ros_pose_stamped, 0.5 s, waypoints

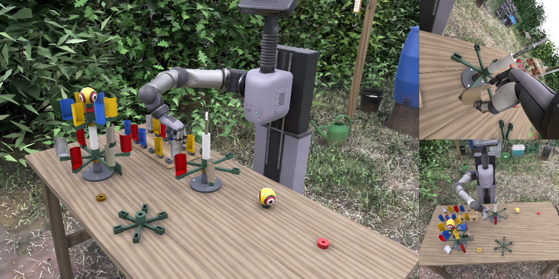R 521 -20 155, 0 -1 -100, -49 87 -1, 26, tips 14 12 105, 13 65 106, 5 38 53, -9 36 47. Base. Camera 1212 907 686, -62 -67 -41, -74 67 2
pose: {position: {x: 0.5211, y: -0.0204, z: 0.1549}, orientation: {x: 0.255, y: -0.967, z: 0.005, w: 0.003}}
gripper: {position: 0.0264}
thumb: {thumb_x: 0.0136, thumb_y: 0.0122, thumb_z: 0.1046}
index: {index_x: 0.0126, index_y: 0.0645, index_z: 0.1056}
middle: {middle_x: 0.0054, middle_y: 0.0380, middle_z: 0.0530}
ring: {ring_x: -0.0085, ring_y: 0.0356, ring_z: 0.0467}
base: {forward: 0.0000, left: 0.0000, turn_left: 0.000}

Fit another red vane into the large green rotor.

pose: {position: {x: 0.5256, y: -0.0182, z: 0.1550}, orientation: {x: 0.274, y: -0.962, z: 0.006, w: 0.000}}
gripper: {position: 0.0360}
thumb: {thumb_x: 0.0132, thumb_y: 0.0066, thumb_z: 0.1046}
index: {index_x: 0.0126, index_y: 0.0717, index_z: 0.1055}
middle: {middle_x: 0.0054, middle_y: 0.0375, middle_z: 0.0575}
ring: {ring_x: -0.0085, ring_y: 0.0346, ring_z: 0.0507}
